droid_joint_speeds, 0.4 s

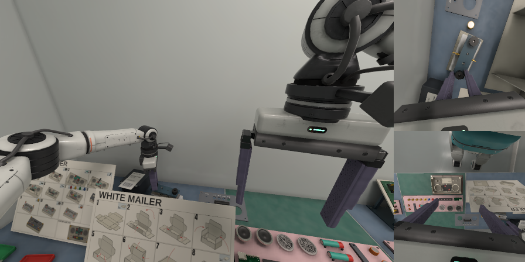R joints 129 24 -94 98 -53 97 -104, 367 -63 1179, 0 0 -100, 0 100 0, 128. L joints 98 43 -112 64 -77 78 -43, 573 364 915, 0 0 -100, -88 -48 0, 32. Torso joints 383. Base. Camera 159 28 1390, 88 28 -38, 30 -95 0

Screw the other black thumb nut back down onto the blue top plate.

[-0.01, 0.00, 0.00, 0.01, 0.00, -0.01, 0.00, 0.00, 0.06, -0.01, -0.13, 0.03, 0.07, -0.07, 2.06, 0.75, 0.003, 0.000, 0.000, 0.000]
